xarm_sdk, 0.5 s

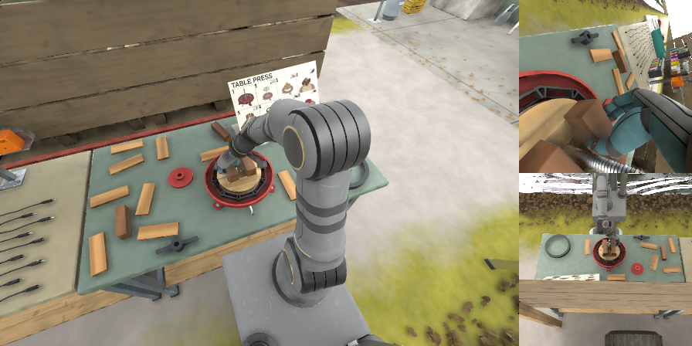R 448 84 159, 34 -13 -93, 0 99 -14, 29, tips 12 18 104, 20 60 105, 5 60 106. Base. Camera 7 134 747, 54 -20 -82, -34 -94 0
arm.set_servo_cartesian([448.1, 83.6, 159.2, -171.4, 19.6, -177.2])
arm.set_gripper_position(302)
arm.move_thumb(11.6, 18.4, 104.4)
arm.move_index(19.8, 59.7, 105.2)
arm.move_middle(4.8, 59.7, 105.8)
base.move(0.0, 0.0, 0.0)

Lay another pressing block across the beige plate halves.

arm.set_servo_cartesian([447.8, 84.1, 158.9, -171.3, 19.7, -177.2])
arm.set_gripper_position(360)
arm.move_thumb(11.8, 15.3, 104.7)
arm.move_index(20.0, 62.8, 105.5)
arm.move_middle(5.0, 62.8, 106.1)
base.move(0.0, 0.2, 0.0)
